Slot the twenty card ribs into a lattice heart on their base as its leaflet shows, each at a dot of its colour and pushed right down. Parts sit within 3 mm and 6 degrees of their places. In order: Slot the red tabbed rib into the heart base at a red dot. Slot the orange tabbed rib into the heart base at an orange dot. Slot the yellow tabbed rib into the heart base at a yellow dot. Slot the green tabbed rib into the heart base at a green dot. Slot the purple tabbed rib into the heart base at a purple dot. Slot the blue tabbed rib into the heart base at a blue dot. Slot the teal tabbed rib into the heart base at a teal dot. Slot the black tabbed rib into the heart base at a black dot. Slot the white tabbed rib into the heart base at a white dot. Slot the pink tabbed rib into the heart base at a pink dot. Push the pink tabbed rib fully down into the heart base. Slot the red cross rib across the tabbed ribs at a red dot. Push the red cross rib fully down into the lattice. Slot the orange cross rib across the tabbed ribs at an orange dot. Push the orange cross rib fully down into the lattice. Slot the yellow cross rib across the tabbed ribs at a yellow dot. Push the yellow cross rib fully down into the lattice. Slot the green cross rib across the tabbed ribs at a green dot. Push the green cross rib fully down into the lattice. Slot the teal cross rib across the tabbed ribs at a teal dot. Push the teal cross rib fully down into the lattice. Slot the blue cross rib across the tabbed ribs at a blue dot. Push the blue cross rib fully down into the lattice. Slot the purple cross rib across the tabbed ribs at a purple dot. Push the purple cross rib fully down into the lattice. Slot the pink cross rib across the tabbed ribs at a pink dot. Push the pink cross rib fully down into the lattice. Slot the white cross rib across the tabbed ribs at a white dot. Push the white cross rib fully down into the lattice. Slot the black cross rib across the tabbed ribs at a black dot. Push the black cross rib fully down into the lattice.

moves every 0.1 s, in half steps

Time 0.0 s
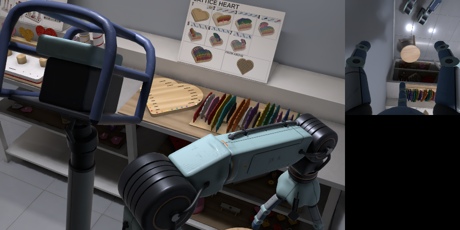C538 R566703413500600501436500577142t500418647i571541647m429541647e491633369

Rt500501500i499500500m501500500
R499502502500496500500t500512500i490494500m510494500
R501504503500492500500
R504510506500486500500t500510499i491495499m509495499
R505514508500478500500t500507499i491495499m509495499
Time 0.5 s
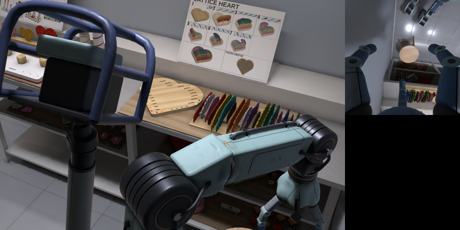C538 R567705414500600501430500571120t500432647i559534647m441534647e492633369

R505518508500472500500t500506500i490495500m510495500
R505518508500470500500t500505500i490494500m510494500
R505518510500470500500t500506500i489494500m511494500
R507518511500472500500t500507500i490494500m510494500
R506514507500478500500t500508500i490494500m510494500
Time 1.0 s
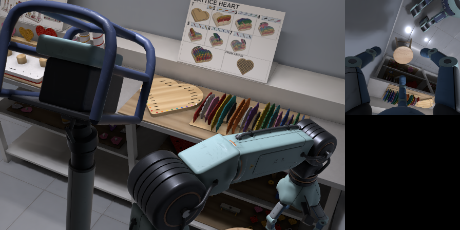C538 R568710416500600500413500550089t500442646i543525647m457525647e495633371

R502508505500484500500t500509500i490494500m510494500
R501504503500492500500t500509500i490494500m510494500
Rt500509500i490494500m510494500
R500502500t500512500i490494500m510494500
Rt500512500i489494500m511494500
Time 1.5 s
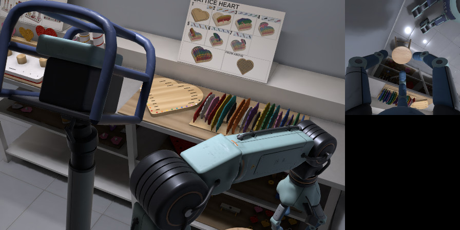C538 R569711417500600500411500545055t500458647i528516647m472516647e496633371

Rt500512500i489494500m511494500
Rt500512500i489494500m511494500
R500498500t500512500i490494500m510494500
R500490500t500512500i495497500m505497500e500492500
R500476500t500512500i497498500m503498500e500478500
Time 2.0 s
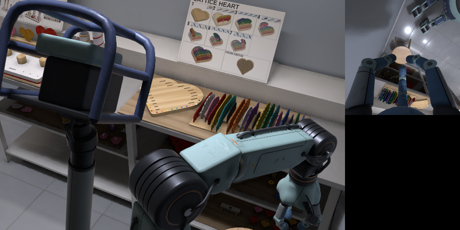C538 R568710417500600500411500545024t500475647i515509647m485509647e496633371

R500462500t500503499i494496498m506496498e500466500
R500452500t500511494i482490490m518490490e500462500
R502450501t500504499i495497498m505497498e500460500
R502458501t500512496i489494493m511494493e500462500
R500462500t500516492i482491486m518491486e500462500
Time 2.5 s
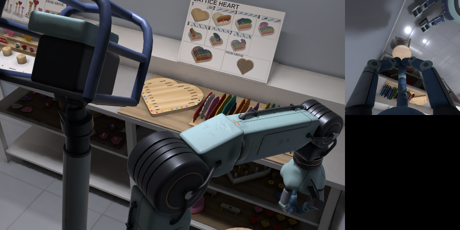C538 R569696417500600500411500545000t500490643i506502643m494502643e496623371

R500464500t500496503i507505504m493505504e500460500
R500474500i509506504m491506504e502460501
Ri508506504m492506504
hold
Ri501501501m499501501
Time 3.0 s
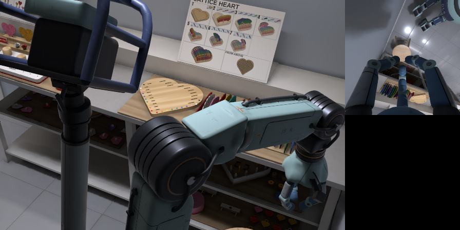C538 R569692417500600500411500545015t500484647i514508646m486508646e496615371

hold
hold
hold
B500502500
B500504500
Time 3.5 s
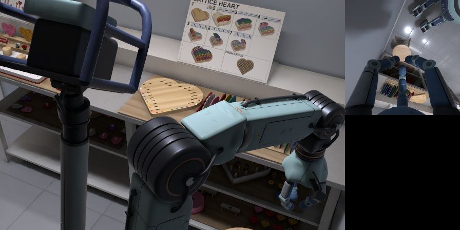C538 R568692417500600500411500545016t500484647i514508647m486508647e496615371

B501507500
B501511500
B501514500
B501517500
B501519499
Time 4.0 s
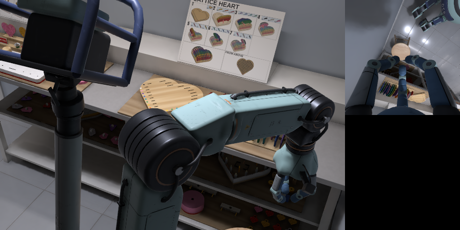C538 R564692423500600500411500545016t500484647i514508647m486508647e492615376

B502521499
B502523500
B502526500
B502529500
B502530499
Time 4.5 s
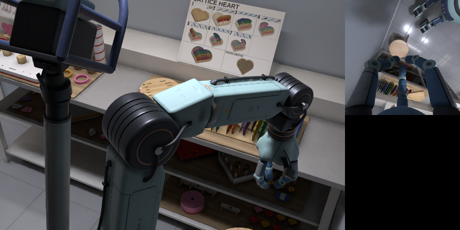C538 R556692434500600500411500545016t500484647i514508647m486508647e485615387

B502532499
B502534500
B503536500
B503537499
B503538499
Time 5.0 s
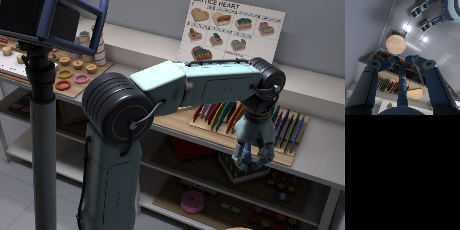C538 R545692450500600500411500545016t500484647i514508647m486508647e474615403

B503538500
B503538500
B502538499
B502539499
B503540499
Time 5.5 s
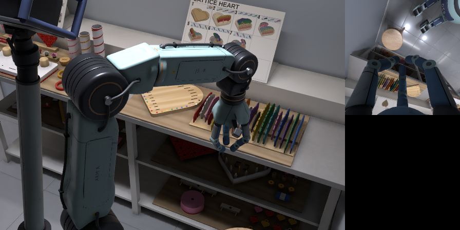C538 R533692467500600500411500546016t500484647i514508647m486508647e461615420

B503539500
B503538500
B503537499
B503536499
B502536500
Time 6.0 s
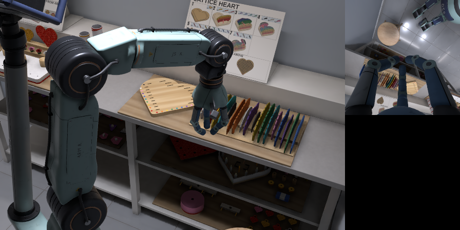C538 R523692483500600500411500546016t500484647i514508647m486508647e450615437

B502534500
B502532499
B502530499
B502529500
B502527500
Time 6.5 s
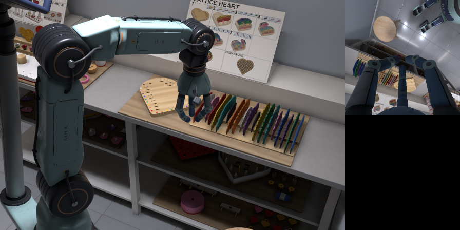C538 R513692497500600500411500546016t500484647i514508647m486508647e440615451

B502524500
B502521500
B502519500
B501516499
B501513499
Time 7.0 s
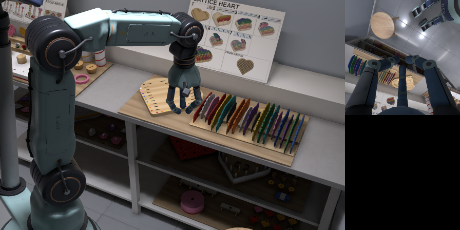C538 R506692506500600500411500546016t500484647i514508647m486508647e433615461

B501510500
B500508500
B500505500
B501502500
B508502500
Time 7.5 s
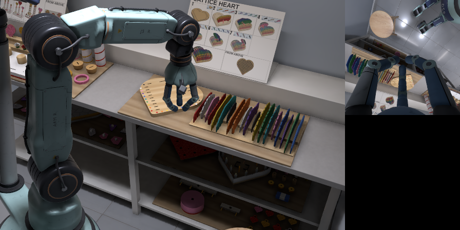C538 R504692509500600500411500546016t500484647i514508647m486508647e431615464

B519505500
B531510499
B542514499
B551517499
B556518499
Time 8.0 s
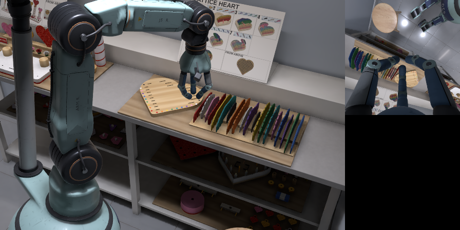C538 R517692527500600500411500546016t500484647i514508647m486508647e442615480

B558519498
B559519498
B557518499
B552517499
R499500497 B544514499
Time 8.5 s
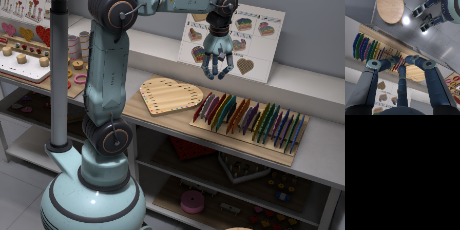C538 R536692554500600500412500547016t500484647i514508647m486508647e460615507

B534511499
B523508500
B511504500
hold
hold
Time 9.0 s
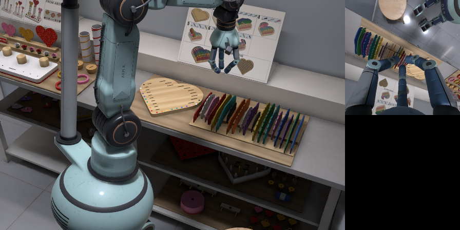C538 R540692561500600500412500547016t500484647i514508647m486508647e467615517

hold
hold
hold
hold
hold
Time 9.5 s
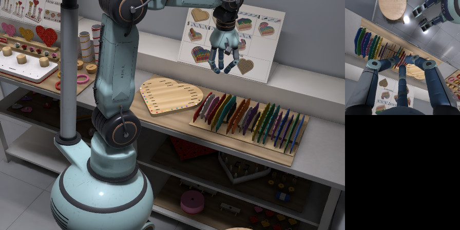C538 R540692561500600500412500547016t500484647i514508647m486508647e466615517

hold
R500512506501500498500
R499528515501500496500
R496550528502500494500
R494568538503498493500
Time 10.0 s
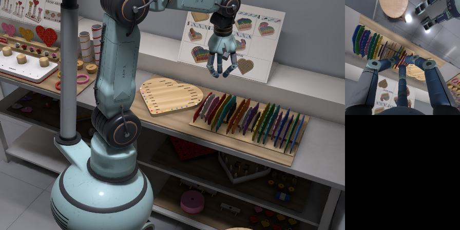C538 R540698565502600501412502547016t500484647i514508647m486508647e467616517

R494580545504498489500
R493586547504498489500
R493586547504498489500
R494588549506500489500
R492588548507500488500
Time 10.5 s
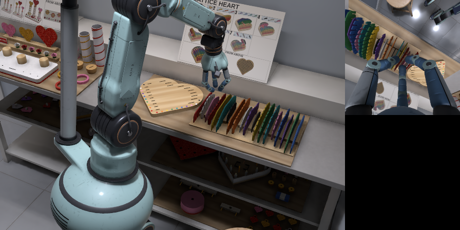C538 R538722578512599504412509546015t500484647i514508647m486508647e474618524

R493588547507498488500
R492588548506498489500
R495586547504498489500
R495580543504500489500
R494576538506500489500
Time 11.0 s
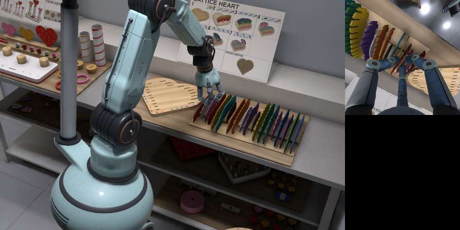C538 R536747591523597509413516546015t500484647i514508647m486508647e484623537

R496558528505498493500
R499538515
R500524506503500499500
R500514500
R500506500501500498500
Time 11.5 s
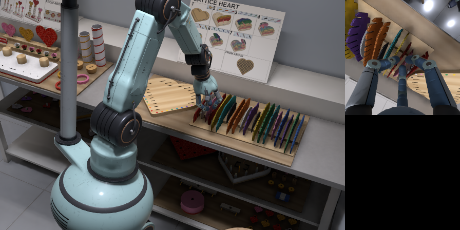C538 R536755595525596511413517545015t500484647i514508647m486508647e488628543

hold
hold
hold
R499510497
R499522497
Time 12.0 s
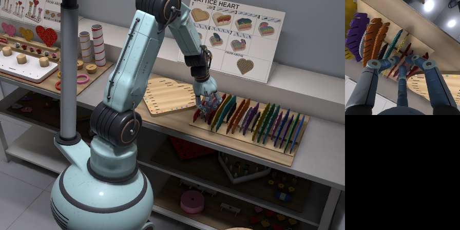C538 R536757594525596511413518545015t500484647i514508647m486508647e489628544

R499532497
R499534497
R498530499
R498524499501502498500
R500516500
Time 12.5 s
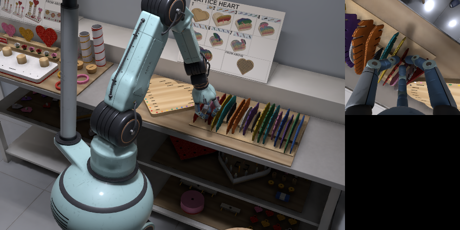C538 R535765594526596511413518546015t500484647i514508647m486508647e492632548

R500508500
hold
hold
hold
Rt500505500i495497500m505497500
hold
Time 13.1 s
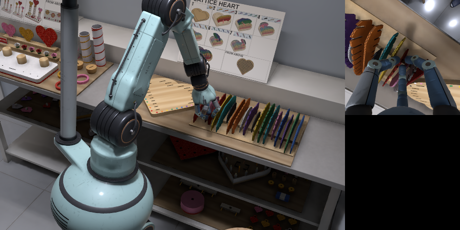C538 R535766594526596511413518546011t500487647i512507647m488507647e492632549

Rt500505500i495497500m505497500
Rt500501500i495497500
Rt500503498i496498497m504497497
Rt500508496i491495494m509495494
Rt500512494i489492492m512492492
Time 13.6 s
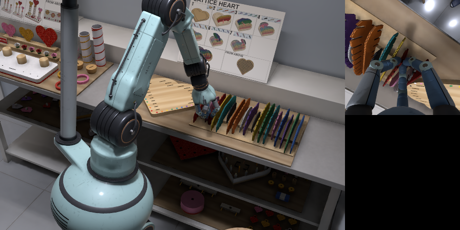C538 R535766594526596511413518546002t500489646i506505646m493505646e492632549

Ri489492492m512492492
R500494500i489492492
R499482502
R499458502i489493493
R498434499
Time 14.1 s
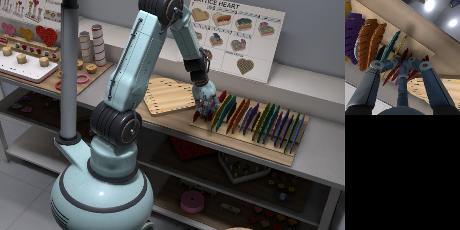C538 R535759594526596511413519546001t500489646i506505645m494505645e490630546

R488422504499504502500
R470420512499512502500
R448440523501522503500
R431472530501530503500
R421494534501534503500
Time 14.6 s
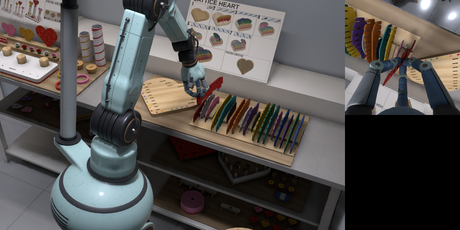C538 R524744598526596507421517559001t500489646i506505645m494505645e480623539

R418500536503536503500
R419502534502536505500
R419502534502536505500
R418500536505536504500
R418500536505536504500
